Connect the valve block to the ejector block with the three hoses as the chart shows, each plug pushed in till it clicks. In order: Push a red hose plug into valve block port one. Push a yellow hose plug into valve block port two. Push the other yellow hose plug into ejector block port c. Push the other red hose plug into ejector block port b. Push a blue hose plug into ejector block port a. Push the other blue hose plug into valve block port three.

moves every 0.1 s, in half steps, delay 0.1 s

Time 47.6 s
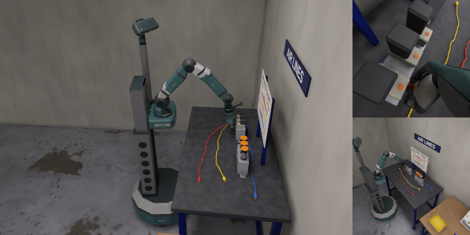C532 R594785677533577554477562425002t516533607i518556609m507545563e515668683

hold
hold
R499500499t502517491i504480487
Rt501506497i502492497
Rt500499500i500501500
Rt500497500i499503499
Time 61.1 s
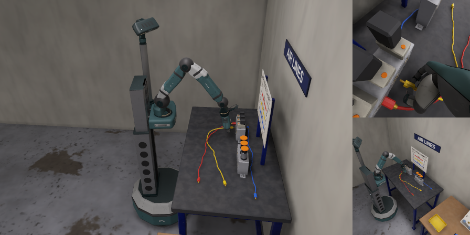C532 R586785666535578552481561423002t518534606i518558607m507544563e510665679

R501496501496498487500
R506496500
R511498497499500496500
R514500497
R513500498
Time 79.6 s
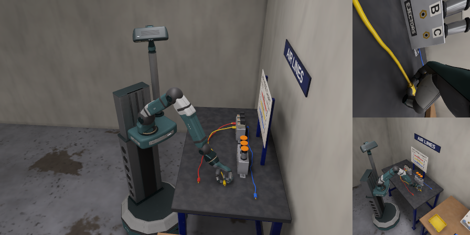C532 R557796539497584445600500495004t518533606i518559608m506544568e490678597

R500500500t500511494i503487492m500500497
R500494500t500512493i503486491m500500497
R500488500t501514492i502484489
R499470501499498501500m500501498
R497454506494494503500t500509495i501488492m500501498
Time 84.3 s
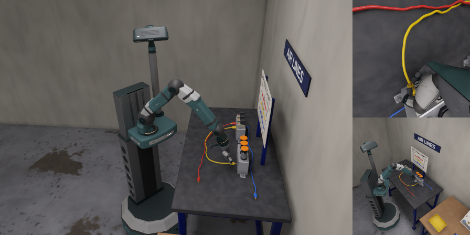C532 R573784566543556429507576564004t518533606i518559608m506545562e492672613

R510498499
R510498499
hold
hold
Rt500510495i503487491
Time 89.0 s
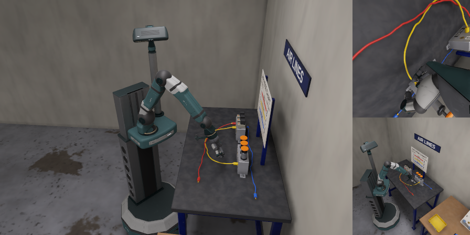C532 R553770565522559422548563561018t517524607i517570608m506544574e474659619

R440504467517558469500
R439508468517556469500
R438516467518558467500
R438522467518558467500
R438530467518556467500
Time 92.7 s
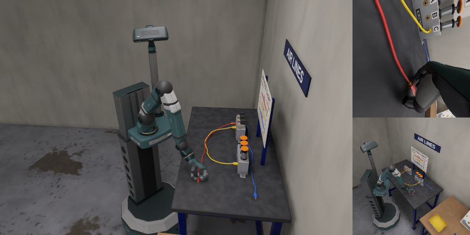C532 R520796547490584446598500481005t517532607i518559608m506544574e476667600

Rt503520488i504481487
Rt502517491i503484490m500500497
R499502501i502483490m500500497
Ri503484490m500500497
Rt501512494i503487493m500500497
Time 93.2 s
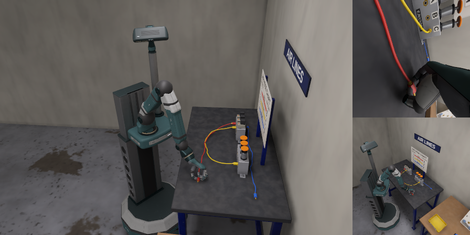C532 R520796547490584446598500481003t518533606i518559607m506544570e476667600

Rt500508496i502491495m500500497
Rm500500497
Rm500500497
R500500500m500500497
R500494500t501509495i502489494m500500497
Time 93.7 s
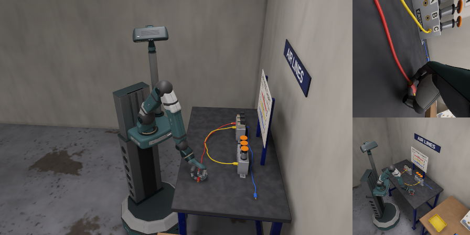C532 R520796547490584446598500481003t518533606i519559607m506544565e476667600

R500486500i502490494m500501498
R507472504499496504500t500508496
R516460510497488509500m500501499
R530448518493476516500
R541446527492466523500
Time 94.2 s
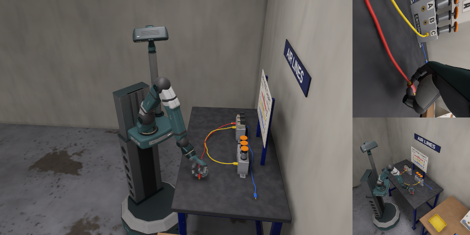C532 R522790548490582444599504487003t518533606i520559608m506545563e473664604

R554446536489454528500
R563450542486446534500t501509495i501489493
R567460546483442534500t501511494i501487492
R565470548485442533500t502514492i502485490
R563482548485442533500t501516491i502483489
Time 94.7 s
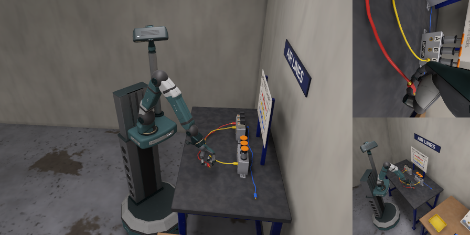C532 R535778556495573432593529524003t518534606i520559608m506545562e470659615

R561490546483440531500t502518489i502481486
R560498548485440530500t502520487i504480485
R560500548483440528500
R558506546485442527500t502520488
R558510543486444526500i504479485
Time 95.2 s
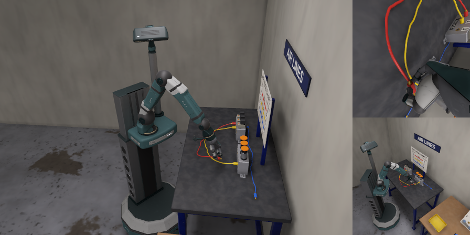C532 R553775569518563424552559562003t519534606i519559607m506545562e475660618

R558520541487448521500
R558528535490452518500
R553534526492460514500
R545532519493470510500
R533526512496480507500
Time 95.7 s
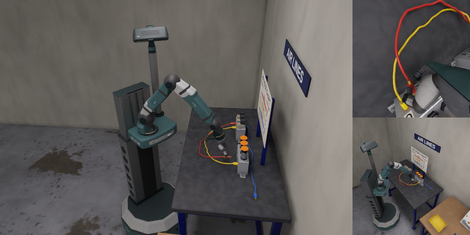C532 R568781577538560430512572568003t519534606i519559607m506545562e487666618

R521516510497488506500
R510508507499494501500t500518489i504481486
R503502503t500514492i503484489m500500499
Rt499510494i502487492m500501498
Rt499507496i502490494m500501499
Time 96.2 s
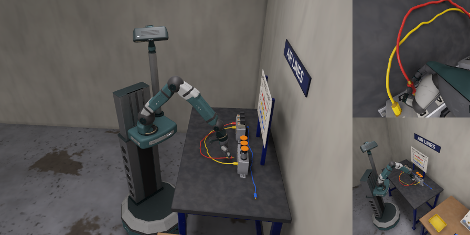C532 R572784579542560432504573568003t519534606i519559607m506545562e492670618

hold
Rm500499501
hold
hold
hold
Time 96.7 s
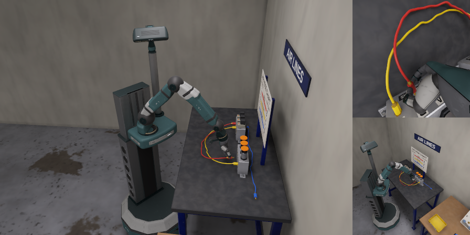C532 R572784579542560432505573568003t518534606i520559608m506545562e492670618

R506498500503512491500
R513498498504522484500
R518498496504518487500
R520500497
R517500497
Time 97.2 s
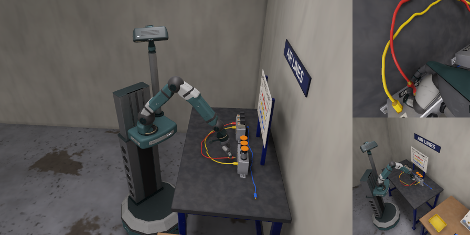C532 R575784578539559429517571569003t518534606i519559608m506545562e492670618

R513498498
R510498499
R510500499
hold
Rt501509496i502487492m500500501
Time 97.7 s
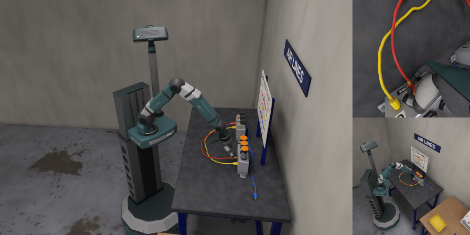C532 R578784578539559429517570569003t519534605i520559607m506545562e494672618

Rt501512495i502485491
R504498499t501514493i503484489
R504498499t501516491i504482487
Rt501520489i505479485
R506498497
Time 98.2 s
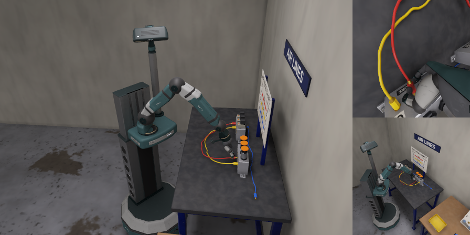C532 R578784578539559430517571569003t520534605i518558607m506545563e494672618

R507500499t500522488i505478484
hold
R506498497
R506498497
hold
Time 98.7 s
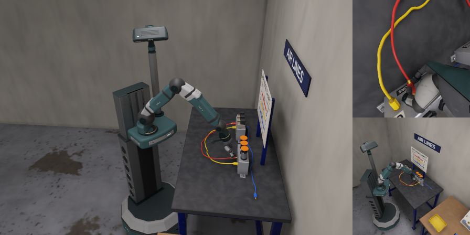C532 R578784578539559430517570569003t521534606i518558607m506545563e494672618

hold
R499498499
R492498500
R486500500500502500500
R483500500t499518490i504480486m500500499
R487500502t499514493i504483489m500501498
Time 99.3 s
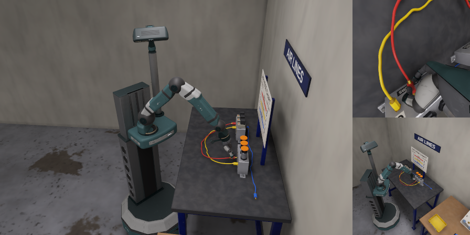C532 R577784578539559429518570569003t520534606i518558607m506545563e493671618

Rt498510496i503486492
Rt498508497i502487493
Rt498509496m500500501
hold
hold
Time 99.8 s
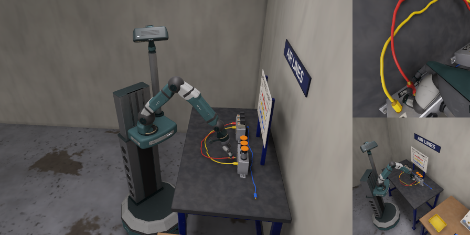C532 R575784578539559429518570569004t518533607i518558608m506546561e492671618

R500502500504490524500
R500504500509482545500
R507502499507486535500t500511495i503486491
R511502497503494514500t501513493i504484489
R511500497t501513494
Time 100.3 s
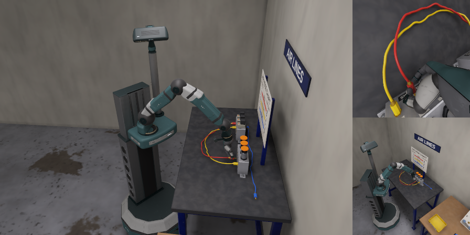C532 R575785579532568434499569572004t517533606i518558608m506546562e496674617

R511500497t500509496i503487492
R511500497
R510498499
R510498499t500512494i503486490
Rt500514493i504484489
